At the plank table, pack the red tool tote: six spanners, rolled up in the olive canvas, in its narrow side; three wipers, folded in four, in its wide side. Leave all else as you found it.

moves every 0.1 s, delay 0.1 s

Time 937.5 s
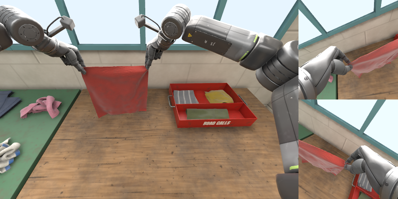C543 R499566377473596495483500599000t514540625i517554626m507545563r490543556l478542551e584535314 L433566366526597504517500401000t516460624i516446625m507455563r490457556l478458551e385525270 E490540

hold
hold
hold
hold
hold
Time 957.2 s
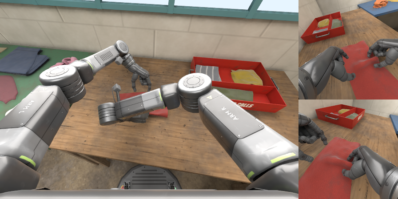C555 R491639331502587550600500498017t517525624i516570624m507544574r490540565l479539559e536575309 L491629358499591458400500502039t515490624i515416626m507456574r490460566l478461559e437570314 E500552

Rt500516496i501485496m500500497r500500497l501500497
Rt499505499i500496500m500500497r500500497
Rt500505500i501495500m500500497r500500497l500500498
Ri501495499m500500497r500500497l500500498
Rt500508498i501492498m500500497l500500498
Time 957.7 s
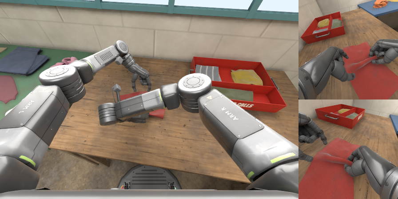C555 R491640331502587550600499498000t517540621i517556622m507544569r491540560l479539555e536575309 L491629358499591458400500502039t515490624i515416626m507456574r490460566l478461559e437570313 E500552

Rt499506498i500494498m500500497r500501498l500501498
Rt500510497i501490497m500500497
Rt501511496i502489496m500500497l500501499
R501499499t501512496i502487496m500501498r499501499l500501499
Rt501513495i502486495m500501498
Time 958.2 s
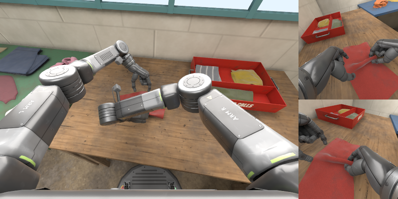C555 R491640331502587550600499498000t517541622i517556623m507544564r491541558l479540552e536575309 L491629358499591458400500502039t515490624i515416626m507456574r490460566l478461559e437570313 E500552

R500498500r499501499l500501499
Rt501514495i503486494r500501499
hold
R501499499r500502499
R501498499i501485494
R501497499
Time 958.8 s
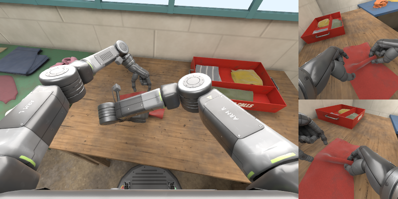C555 R491639331502587550600499498000t517541622i518556624m507545562r490542556l478542551e536575309 L491629358499591458400500502039t515490624i515416626m507456574r490460566l478461559e437570313 E500552

R501495499t500515494
R501493499t501515494e500493502
R501491499i503484493e499490502
R501491499e499490502
R501493499
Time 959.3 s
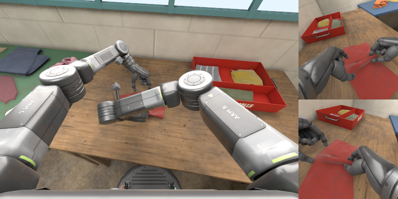C555 R491637331502587550600499498000t516541622i516556624m507545562r490543556l478542551e536573309 L491629358499591458400500502039t515490624i515416626m507456574r490460566l478461559e437570313 E500552

hold
hold
hold
R501496500
R501493500
